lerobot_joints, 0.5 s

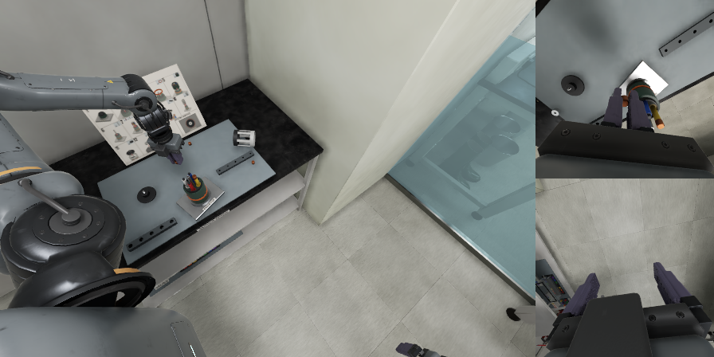R joints 4 1 7 96 1 -100 -8, 455 -300 837, 0 0 -100, 0 -100 0, 94. L joints 56 112 -87 108 -58 3 -48, 198 627 972, 0 1 -100, 71 -70 0, 14. Torso joints 507. Base. Head 55 59. Camera 199 55 1624, 29 42 -86, 82 -58 0
{"right_j1.pos": 4.3, "right_j2.pos": 0.6, "right_j3.pos": 7.2, "right_j4.pos": 95.6, "right_j5.pos": 0.7, "right_j6.pos": -99.9, "right_j7.pos": -8.0, "right_grip.pos": 100, "left_j1.pos": 55.6, "left_j2.pos": 112.1, "left_j3.pos": -87.5, "left_j4.pos": 108.2, "left_j5.pos": -58.0, "left_j6.pos": 2.6, "left_j7.pos": -47.5, "left_grip.pos": 15, "t1.pos": 507.0, "forward.pos": 0.0, "left.pos": 0.0, "turn_left.pos": 0.0, "pan.pos": 54.7, "tilt.pos": 59.4}

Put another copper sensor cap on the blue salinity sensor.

{"right_j1.pos": 4.3, "right_j2.pos": 0.6, "right_j3.pos": 7.2, "right_j4.pos": 95.7, "right_j5.pos": 0.7, "right_j6.pos": -100.0, "right_j7.pos": -8.0, "right_grip.pos": 100, "left_j1.pos": 59.5, "left_j2.pos": 112.4, "left_j3.pos": -85.8, "left_j4.pos": 118.8, "left_j5.pos": -63.3, "left_j6.pos": -1.1, "left_j7.pos": -19.7, "left_grip.pos": 0, "t1.pos": 506.4, "forward.pos": 0.1, "left.pos": 0.0, "turn_left.pos": 0.0, "pan.pos": 54.6, "tilt.pos": 59.4}
